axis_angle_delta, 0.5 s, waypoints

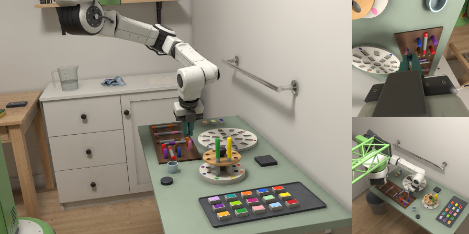R 650 -21 865, 0 32 -95, -100 -2 -1, 11. Base. Camera 402 -1223 1334, 16 93 -32, 98 -19 -5

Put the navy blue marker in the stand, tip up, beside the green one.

position: 0.9 -7.2 5.3; rotation: -0.95 -0.11 0.30 37.0; gripper: 0.0
base: 0.0 0.0 0.0
